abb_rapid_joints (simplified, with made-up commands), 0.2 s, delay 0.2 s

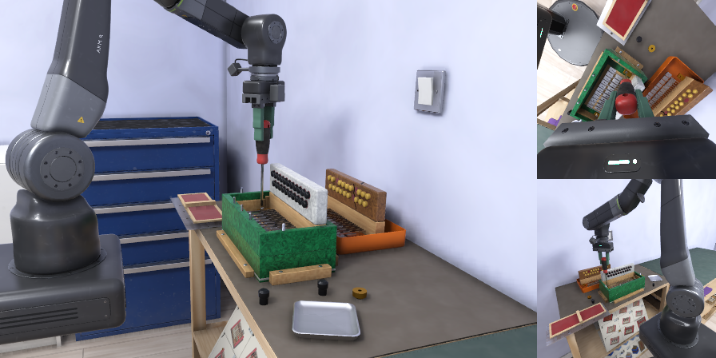R joints -25 24 86 0 70 -106, 498 131 237, 0 0 -100, 76 65 0, 31. Torso joints 487. Base. Camera 161 -893 387, 32 92 -23, 95 -32 1
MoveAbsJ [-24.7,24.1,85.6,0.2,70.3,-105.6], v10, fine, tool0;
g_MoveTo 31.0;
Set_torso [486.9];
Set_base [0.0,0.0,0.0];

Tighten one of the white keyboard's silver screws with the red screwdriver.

MoveAbsJ [-24.6,24.9,86.3,0.2,69.0,-89.0], v20, fine, tool0;
g_MoveTo 22.4;
